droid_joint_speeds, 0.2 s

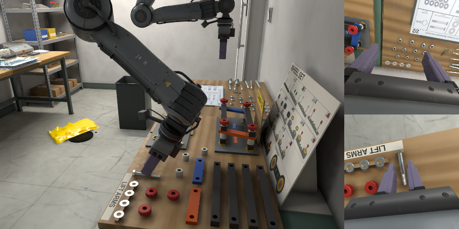R joints -12 31 -13 70 -78 -57 80, 105 -364 832, -49 0 -87, -1 100 0, 26. L joints -24 0 2 125 2 -102 -5, 292 262 1049, 0 0 -100, 0 100 0, 94. Torso joints 696. Base. Camera 298 -998 1267, -17 91 -38, 98 19 -1

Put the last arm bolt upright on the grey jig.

[0.08, -0.04, -0.12, -0.25, 0.33, 0.05, -0.31, 0.73, 0.00, 0.00, 0.00, 0.00, 0.00, 0.00, 0.00, 0.00, 0.000, 0.000, 0.000, 0.00]
